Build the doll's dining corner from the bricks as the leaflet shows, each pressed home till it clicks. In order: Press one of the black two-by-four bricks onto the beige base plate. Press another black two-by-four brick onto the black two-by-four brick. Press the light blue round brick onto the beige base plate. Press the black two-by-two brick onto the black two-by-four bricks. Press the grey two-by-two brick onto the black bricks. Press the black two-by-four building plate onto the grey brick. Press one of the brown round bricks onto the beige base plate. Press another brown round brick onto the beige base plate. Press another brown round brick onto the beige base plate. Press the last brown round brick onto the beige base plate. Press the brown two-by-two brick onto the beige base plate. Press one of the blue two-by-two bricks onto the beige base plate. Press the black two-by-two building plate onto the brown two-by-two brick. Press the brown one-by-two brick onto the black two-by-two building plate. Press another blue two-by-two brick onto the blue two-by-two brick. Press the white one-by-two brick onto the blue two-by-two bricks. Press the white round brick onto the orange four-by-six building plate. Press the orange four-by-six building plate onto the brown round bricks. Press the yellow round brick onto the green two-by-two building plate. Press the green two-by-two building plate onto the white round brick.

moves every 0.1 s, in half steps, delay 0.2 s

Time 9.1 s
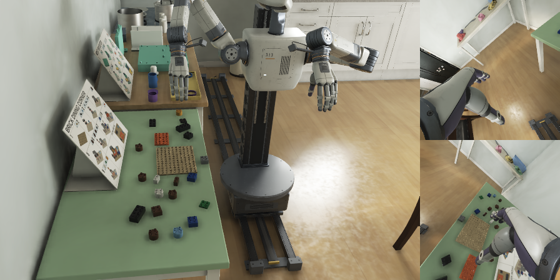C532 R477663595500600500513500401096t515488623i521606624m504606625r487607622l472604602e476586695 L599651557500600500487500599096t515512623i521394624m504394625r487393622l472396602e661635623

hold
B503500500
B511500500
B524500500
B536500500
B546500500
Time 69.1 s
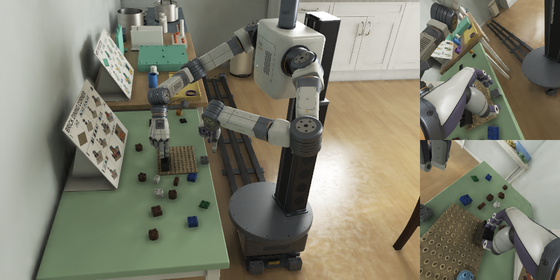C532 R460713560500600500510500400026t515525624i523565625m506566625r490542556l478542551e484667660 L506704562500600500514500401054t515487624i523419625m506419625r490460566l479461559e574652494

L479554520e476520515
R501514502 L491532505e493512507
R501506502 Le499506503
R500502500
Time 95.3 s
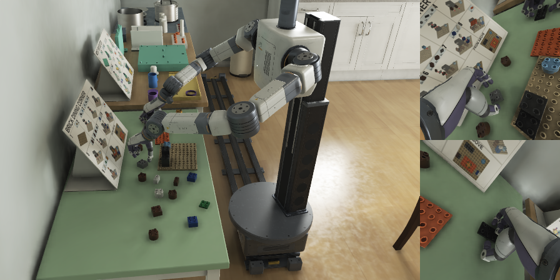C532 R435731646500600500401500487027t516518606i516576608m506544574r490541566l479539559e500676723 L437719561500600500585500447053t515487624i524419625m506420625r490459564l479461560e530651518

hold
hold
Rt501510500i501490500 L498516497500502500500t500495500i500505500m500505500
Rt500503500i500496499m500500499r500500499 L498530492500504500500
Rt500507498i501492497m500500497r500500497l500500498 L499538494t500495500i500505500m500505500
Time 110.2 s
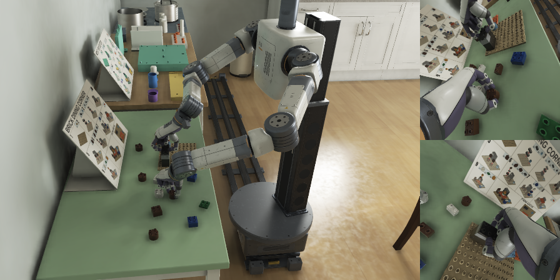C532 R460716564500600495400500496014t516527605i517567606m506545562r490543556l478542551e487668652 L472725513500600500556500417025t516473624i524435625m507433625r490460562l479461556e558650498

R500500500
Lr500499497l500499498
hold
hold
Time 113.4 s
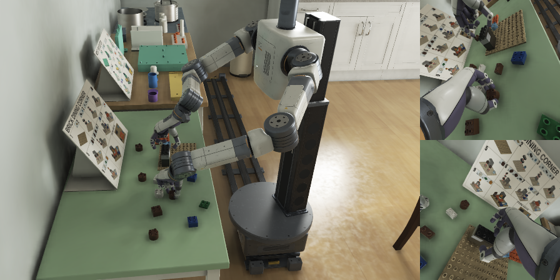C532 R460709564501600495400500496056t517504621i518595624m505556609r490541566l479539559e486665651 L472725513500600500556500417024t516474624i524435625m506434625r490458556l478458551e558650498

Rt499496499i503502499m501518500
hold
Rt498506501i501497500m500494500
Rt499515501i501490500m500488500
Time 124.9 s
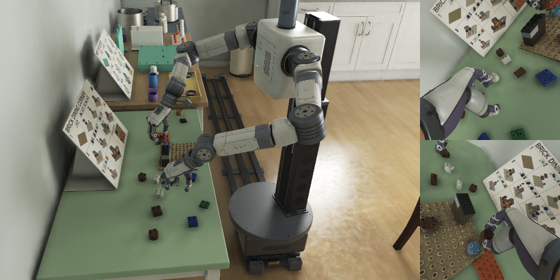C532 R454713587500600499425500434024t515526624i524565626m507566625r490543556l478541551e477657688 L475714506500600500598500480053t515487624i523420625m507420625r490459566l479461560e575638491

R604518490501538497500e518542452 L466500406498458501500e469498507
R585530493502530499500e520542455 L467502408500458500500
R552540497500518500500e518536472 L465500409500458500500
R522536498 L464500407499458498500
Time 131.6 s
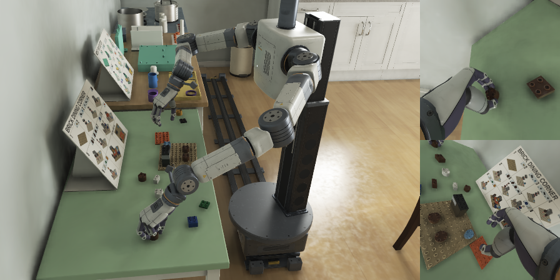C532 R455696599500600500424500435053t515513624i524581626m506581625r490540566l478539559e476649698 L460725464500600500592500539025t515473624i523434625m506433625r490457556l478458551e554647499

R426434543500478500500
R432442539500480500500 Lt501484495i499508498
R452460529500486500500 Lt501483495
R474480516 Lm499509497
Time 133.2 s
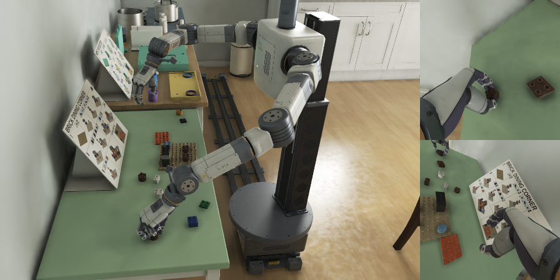C532 R436680610500600500438500422053t515513624i524581626m506581625r490540566l478539559e476639708 L460725464500600500592500539025t514473624i523434625m506433625r490457556l478458551e554647499

L540454550
L553458568
L556464573t502480494i499509498m500510496
L552472569t502478493i499511497m500512495
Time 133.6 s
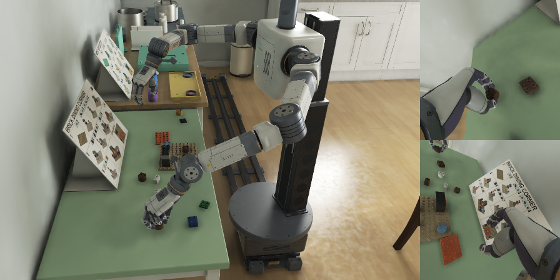C532 R436680610500600500438500422053t515513624i524581626m506581625r490540566l478539559e476639708 L465718471500600499592500539025t514473624i523434625m506433625r490457556l478458551e562640495

L543480556
L525488534
L511494514i498510497
hold
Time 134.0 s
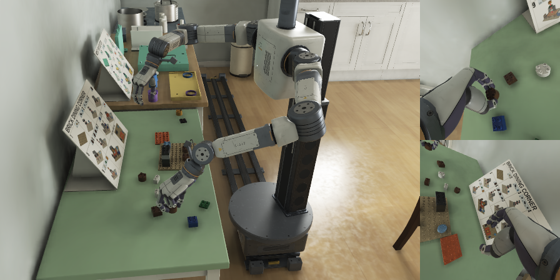C532 R436680610500600500438500422053t515513624i524581626m506581625r490540566l478539559e476639708 L475712483500600499592501539024t514473624i524434625m507433625r490457556l478458551e574636491

hold
hold
B500500504
B500500517
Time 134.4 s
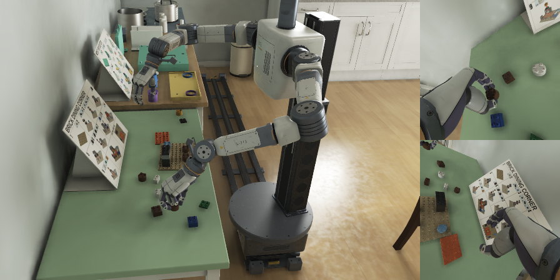C532 R436680610500600500438500422053t515513624i524581626m506581625r490540566l478539559e476639708 L475712484500600500592500539024t514473624i523434625m507433625r490457556l478458551e576635491

B500500536
B500500552
B500500562
L502502499 B500500564
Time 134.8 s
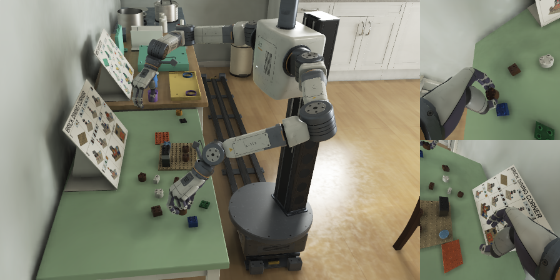C532 R438680601501600500443500418053t515513624i524581626m506581625r490540566l478539559e473639703 L485712477500600500589500545024t514473624i523434625m507433625r490457556l478458551e582635490

B500500560
B500500547
B500500528
hold
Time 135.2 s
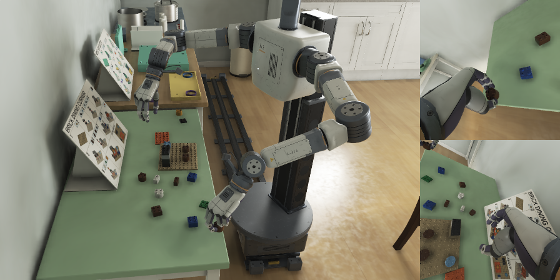C532 R445680576500600500457500410053t515513624i524581626m506581625r490540566l478539559e462639681 L512712462500600500581500559024t514473624i523434625m507433625r490457556l478458551e608635491

hold
hold
hold
Lt503478493
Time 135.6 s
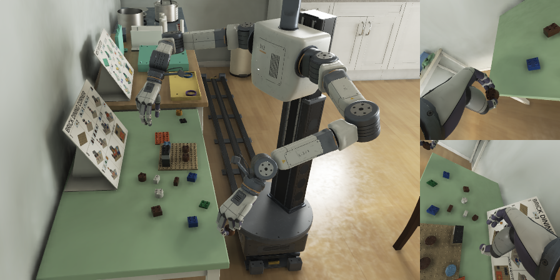C532 R448680569500600500461500408053t515513624i524581626m506581625r490540566l478539559e460639674 L520712459500600500578500563024t514473624i523434625m507433625r490457556l478458551e615635492

hold
hold
hold
L494498520500502500500
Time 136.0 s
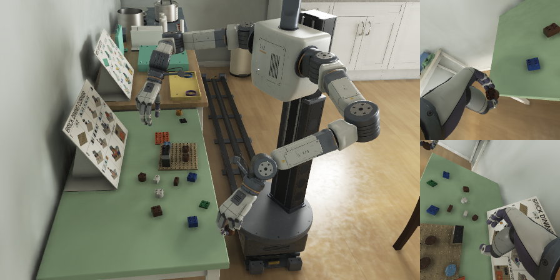C532 R448680569500600500461500408053t515513624i524581626m506581625r490540566l478539559e460639675 L520712458500600500578500563024t515473624i523434625m507433625r490457556l478458551e615635492

L486498546500506500500
L474500577500512500500
L468500597500514500500
L463500609500516500500
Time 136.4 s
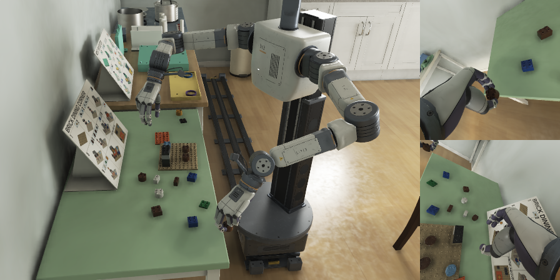C532 R448680569500600500461500408053t515513624i524581626m506581625r490540566l478539559e460639675 L518712464500600500579500561024t515473624i523434625m507433625r490457556l478458551e615635492

L464500613500516500500e476504498
L464500613500518500500e468502498
L464500613500518500500
L464502613502516499500
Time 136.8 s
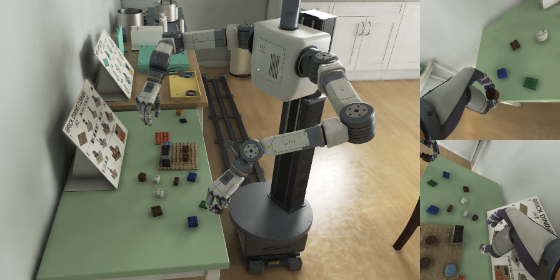C532 R448680569500600500461500408053t515513624i524581626m506581625r490540566l478539559e460639675 L512712484500600499585500552024t515473624i523434625m507433625r490457556l478458551e612637492

L464500613502516499500
L464500613502516499500e444512504
L464500611500518500500e440510506
L464500613500518500500e435512509
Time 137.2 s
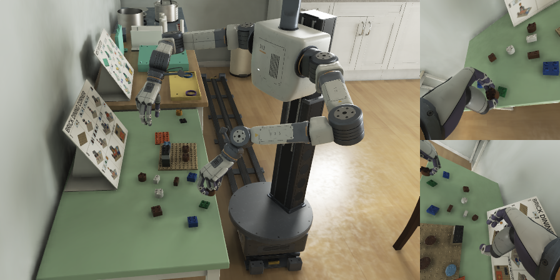C532 R448680569500600500461500408053t515513624i524581626m506581625r490540566l478539559e460639675 L505712506500600500591500542024t515473624i523434625m507433625r490457556l478458551e604639492

L463500612500516500500e430514512
L463502612500516500500e426518517
L464502613500516500500e424518521
L464500613501516502500e422518526
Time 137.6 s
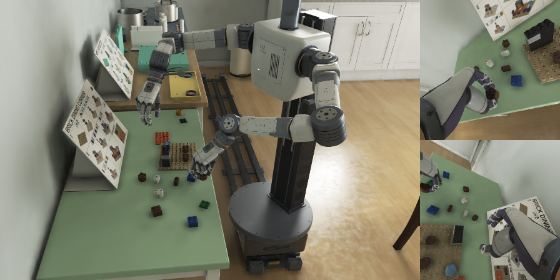C532 R448680569500600500461500408053t515513624i524581626m506581625r490540566l478539559e460639675 L498712528500600500595500532024t515473624i523434625m507433625r490457556l478458551e592641494

L464500613501516502500e418516531
L463500612500516500500
L463500612500518500500
L463500612500518500500
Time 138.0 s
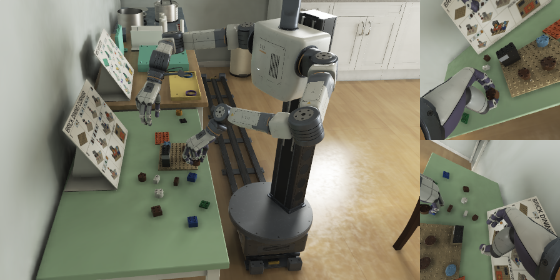C532 R448680569500600500461500408053t515513624i524581626m506581625r490540566l478539559e460639675 L491712547500600500597501523024t515473624i523434625m507433625r490457556l478458551e577644498

L464500613500516500500e419512552
L464504611500516500500e420512558
L467510604500514500500e429514560
L474522581500510500500e449522550
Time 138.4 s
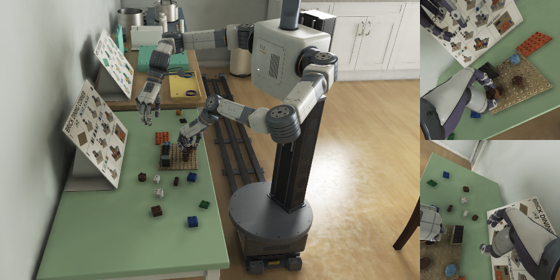C532 R448680569500600500461500408053t515513624i524581626m506581625r490540566l478539559e460639675 L484712568500600500599500512024t515473624i523434625m507433625r490457556l478458551e561648507

L484526550
L494520520
hold
L500502500
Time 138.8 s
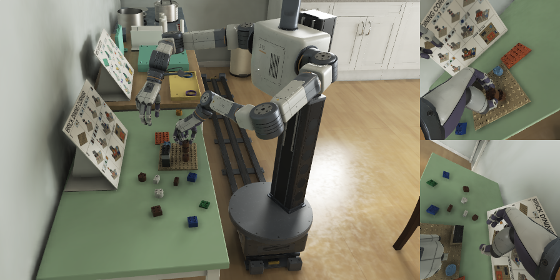C532 R448680570500600500461500408053t515513624i524581626m506581625r490540566l478539559e460639675 L479716585500600499600500505024t515473624i523434625m507433625r490457556l478458551e550651517

hold
hold
L500500500500502500500
hold
hold
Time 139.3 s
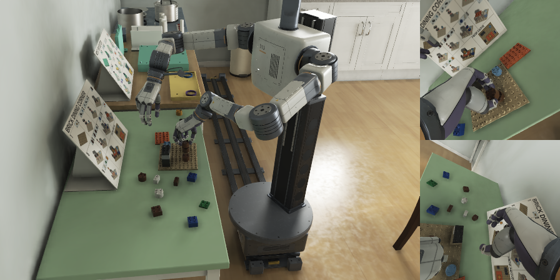C532 R448680569500600500461500408053t515513624i524581626m506581625r490540566l478539559e460639675 L479717585500600499600500505024t515473624i523434625m507433625r490457556l478458551e549652518

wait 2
L501500502503498501500
R499500498 L502502503504496500500
R497496488
R493500474 L499504503
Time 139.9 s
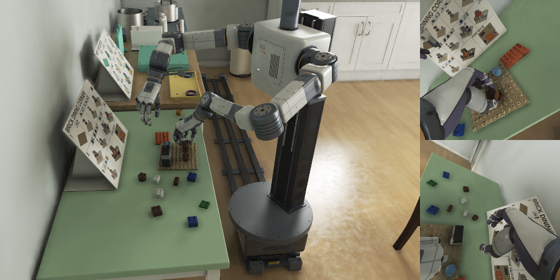C532 R448680569500600500461500408053t515513624i524581626m506581625r490540566l478539559e460639675 L479717586500600500600500505024t515473624i523434625m507433625r490457556l478458551e549652518

R489526451 L498504501
R484560435 L500506500
R480586425 L500508500
R480592425 L500510500
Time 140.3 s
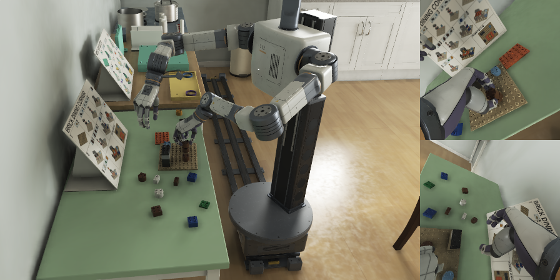C532 R446682563501600500461500408053t515513624i524581626m506581625r490540566l478539559e460639670 L479717586500600501600500506024t515473624i523434625m507433625r490457556l478458551e550653518

R481594427 L500512500
R482592429e526536419 L500514500
R481596430499498503500e532538417 L500522500
R482592436e535536420 L502528499
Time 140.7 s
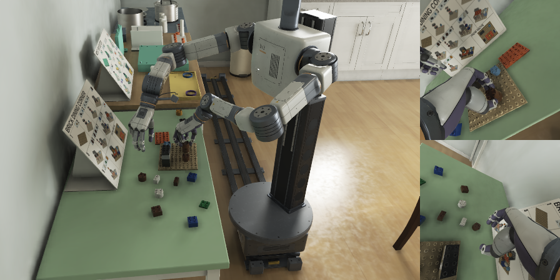C532 R443699549501600500461501408053t515513624i524581626m506581625r490540566l478539559e463647655 L479719586500600501600500506024t515473624i523434625m507433624r490457556l478458551e550654518

R486584454e533536438 Lm499510497
R491562473
R494538490 L502512499
L502504499
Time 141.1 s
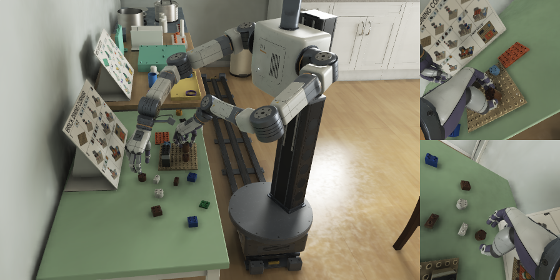C532 R441714539500600501462501407053t515513624i524581626m506581625r490540566l478539559e469654640 L479720586499600502600501506024t515474624i523435625m506434624r490457556l478458551e550655519

L502500499
L502498499
hold
hold
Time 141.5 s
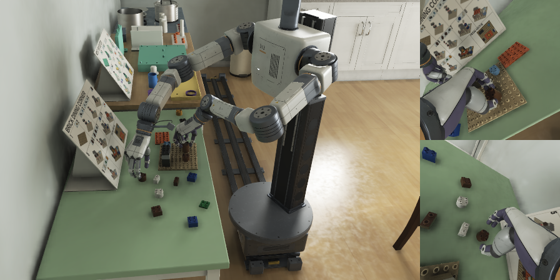C532 R440719538500600500462500407053t515513624i524581626m506581625r490540566l478539559e471656638 L479720586500600501600500506024t515473624i523435625m506433624r490457556l478458551e550655519

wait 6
R497482511
R493466527
R487456559 L500498500t501478493
R482462590
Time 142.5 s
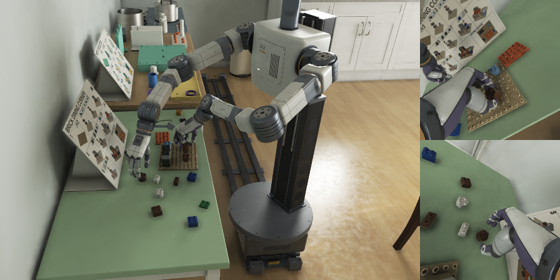C532 R440718538500600500462500407053t515513624i524581626m506581625r490540566l478539559e471656639 L479720586500600501600500506024t515473624i523435625m506433624r490457556l478458551e550655519

R479470611e466482614
R477476617 L500500500
R477480617501500497500
R477480617
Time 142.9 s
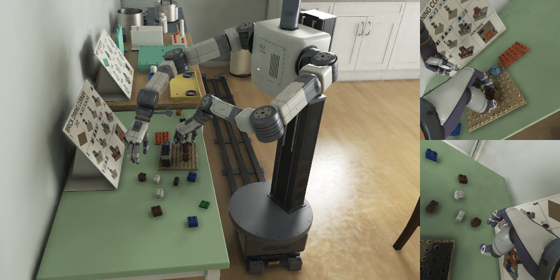C532 R437711553499600500462499407053t515513624i524581626m506581625r490540566l478539559e465653655 L479719586500600501600500506024t515473624i523435625m506433625r490457556l478458551e550654518

R476480618
R477480617
R476478615e510476601
R479480611e514472597
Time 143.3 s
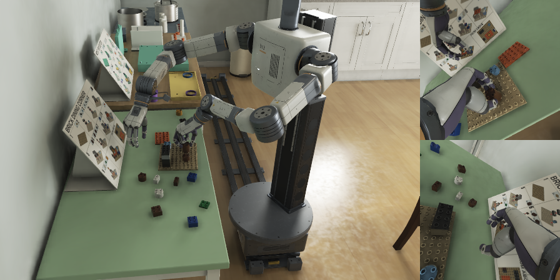C532 R432707575500600500462500408053t515513624i524581626m506581625r490540566l478539559e463650677 L479719586500600501600500506024t515473624i523435625m506433625r490457556l478458551e550654518

R481484591
R488490568
R494496536
hold
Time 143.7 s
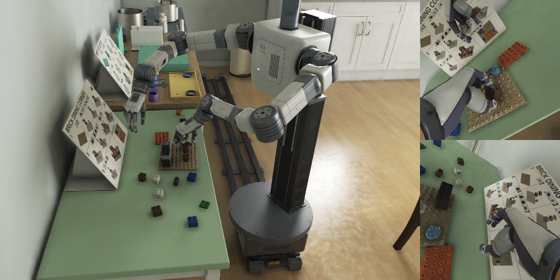C532 R428703596500600500462500408053t515513624i524581626m506581625r490540566l478539559e465646695 L479719586500600501600500506024t515473624i523435625m506433625r490457556l478458551e550655518

hold
hold
hold
hold
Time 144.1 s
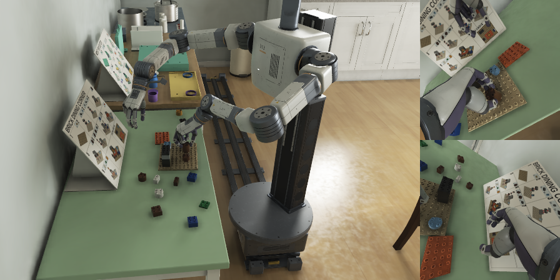C532 R427702601500600500462500407053t515513624i524581626m506581625r490540566l478539559e466645699 L479719586500600501600500506024t515473624i523435625m506433625r490457556l478458551e550655518

R500498500
hold
R499498498
hold
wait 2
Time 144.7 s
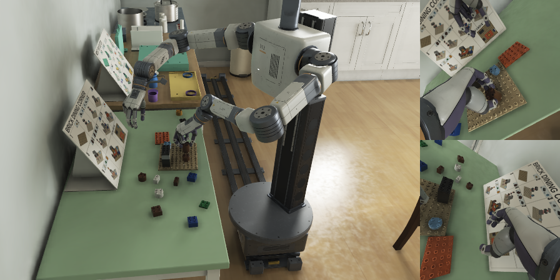C532 R427702601500600500462500407053t515513624i524581626m506581625r490540566l478539559e466645699 L479719586500600501600500506024t515473624i523435625m506433625r490457556l478458551e550654518

Lt500489497i499505498m500505498
Lt500501500i500501500m500501500
Lt500502500i500498500m500498500
Lt500504500i500496500m500496500
Lt500510500i500489500m500489500r500501502l500501501
Lt500513500i500486501m500487501r500504504l501503503
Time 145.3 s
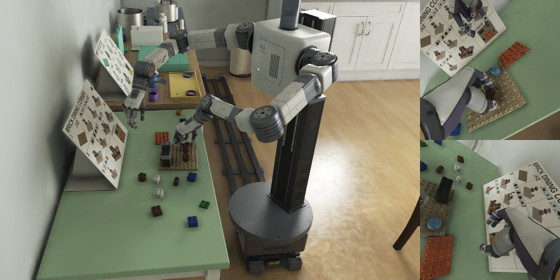C532 R427702601500600500462500407053t515513624i524581626m506581625r490540566l478539559e466645699 L479719586500600501600500506028t515476624i523434625m506433625r490457556l478458551e550655518

Lt500509500i500490500m500491500r500501505l500501504
Li500495500r500501503l501502504
Lr500499505l501501506
hold
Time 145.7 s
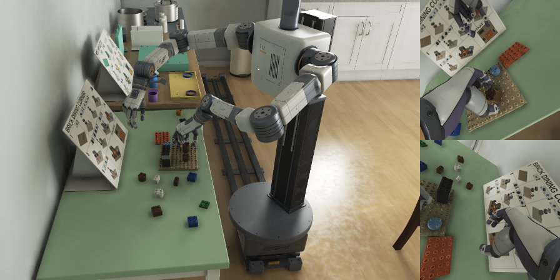C532 R427702601500600500462500407053t515513624i524581626m506581625r490540566l478539559e466645699 L479719586500600501600500506052t514487624i523421625m506420625r490460559l478460553e550654518

hold
Lr500500502
hold
Lr500501501
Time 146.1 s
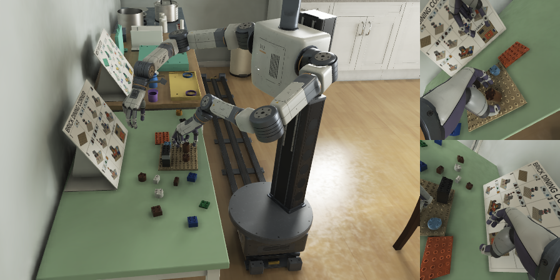C532 R427702601500600500462500407053t515513624i524581626m506581625r490540566l478539559e466645699 L479719586500600501600500506053t514488624i523420625m506420625r490459564l479461559e550654518

L501486497r500501501
L500464496
L499446472500496500500e509462476
L499446437500492500500e525456461
L501460401500488500500e546460449
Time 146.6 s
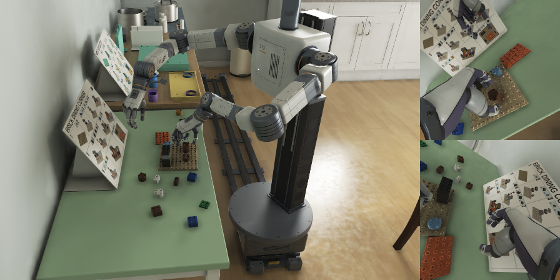C532 R427702601500600500462500407053t515513624i524581626m506581625r490540566l478539559e466645699 L479715585500600501600500506053t514488624i523420625m506420625r490460566l479461559e550653518

L501482382500488500500e559476447
R502494492 L502500377500488500500e563480450
R505480478 L498508374499488498500
R509480450 L495508377499488498500
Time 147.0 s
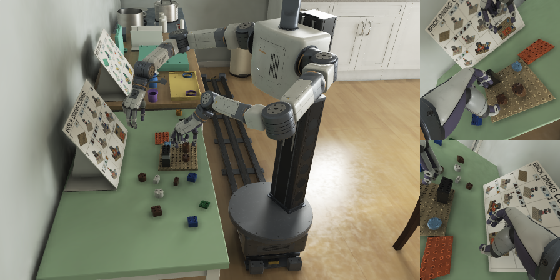C532 R427702601500600500462500407053t515513624i524581626m506581625r490540566l478539559e466645699 L479709567500600501599500513053t514488624i523420625m506420625r490460566l479461559e558646509

R516496415 L491510374500488500500
R521518389 L483510377498488501500
R524528378 L473510376498488501500
R523532380e492518390 L462508380500488500500e507488493
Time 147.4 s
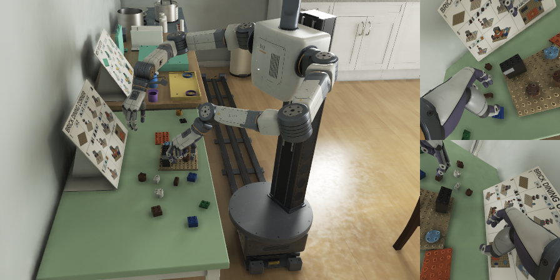C532 R430700589500600500462500407053t515513624i524581626m506581625r490540566l478539559e464646692 L478710543500600501598500521053t514488624i523420625m506420625r490460566l479461559e568644502

R524532382e498516389 L457506383500488500500e496488500
R523532380e506516386 L455506384498488501500e485492507
R523532380e515518386 L454508385498488501500
R524536382e523518383 L454510385498488501500
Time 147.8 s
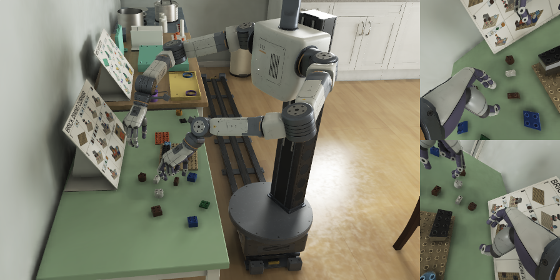C532 R433705569501600500462501407053t515513624i524581626m506581625r490540566l478539559e462649671 L472712523500600501596500528053t514488624i523420625m506420625r490460566l479461559e571642500

R524538385 L455514387500488500500
R519542404 L461522405498490501500
R513546433 L473532432
R505538466 L485532464498496501500
